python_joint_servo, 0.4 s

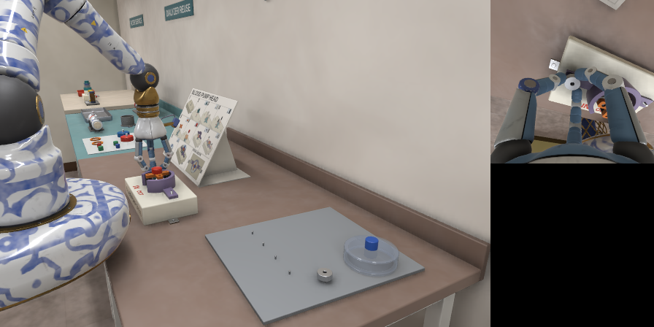R joints -82 43 -43 110 43 44 112, 353 325 76, 0 0 -100, -15 -99 0, 23, tips 0 -19 147, 20 1 145, -11 16 146. Torso joints 574. Base. Camera 135 -679 411, 43 85 -31, 89 -46 -2
arm.servo_j([-1.424, 0.755, -0.757, 1.926, 0.746, 0.765, 1.950])
arm.gripper.move(0.023)
arm.move_thumb(0.000, -0.019, 0.147)
arm.move_index(0.020, 0.001, 0.145)
arm.move_middle(-0.011, 0.016, 0.146)
torso.move(0.574)
base.move(0.000, 0.000, 0.000)

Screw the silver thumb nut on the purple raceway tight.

arm.servo_j([-1.423, 0.732, -0.763, 1.925, 0.724, 0.780, 1.930])
arm.gripper.move(0.035)
arm.move_thumb(0.000, -0.026, 0.146)
arm.move_index(0.022, 0.010, 0.146)
arm.move_middle(-0.021, 0.015, 0.146)
